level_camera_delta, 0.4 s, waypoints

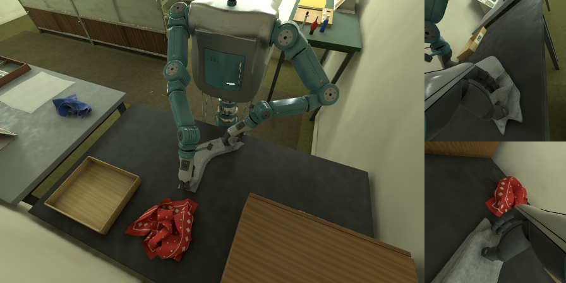R -101 763 356, 1 100 5, -25 5 -97, 43, tips 15 18 125, 21 75 126, 4 76 125. L 99 763 573, -8 100 -3, 94 9 33, 44, tips 14 -17 124, 21 -76 125, 4 -76 126. Base. Camera 781, 0 80 60, 100 0 0

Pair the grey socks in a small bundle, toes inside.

R501504506502500500484t500509500i500492500m500492500 L496504497499500502485t500493500i500508500m500509500 B500500500
